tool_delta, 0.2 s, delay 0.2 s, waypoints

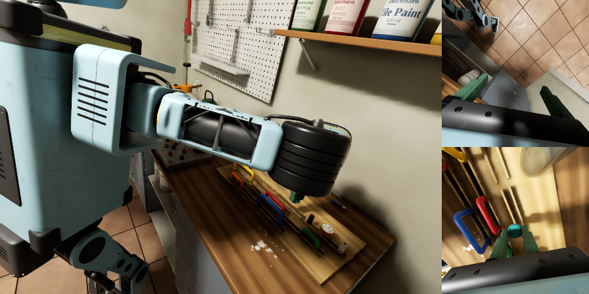R 310 453 506, 0 100 0, 91 0 41, 28. L -688 338 914, 1 100 0, -91 1 42, 110. Base. Camera 538, 6 50 86, 99 -12 0

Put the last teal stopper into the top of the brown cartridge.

R593465470499499500487 L500501500499500500500 B500500500
